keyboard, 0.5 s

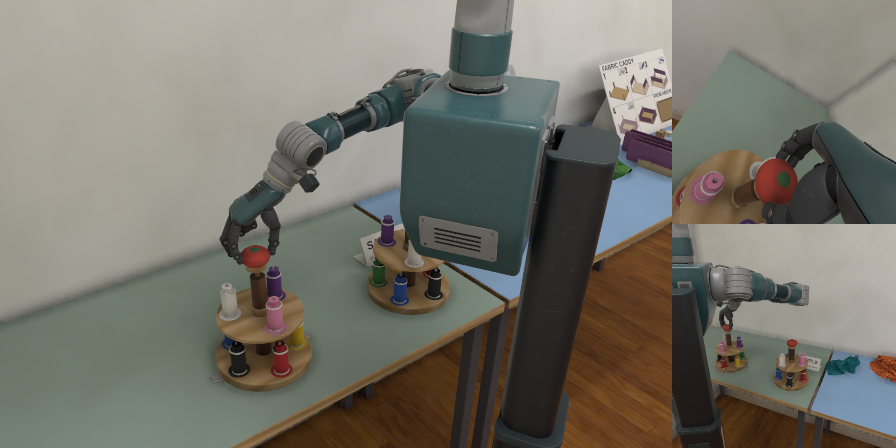R -158 626 992, 0 100 0, -94 0 -35, 46, tips 15 15 125, 24 77 125, 6 77 125, -11 43 56, -22 42 50. Base. Camera 885, 0 50 87, 100 1 0

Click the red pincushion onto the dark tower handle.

> f18 s1 x15
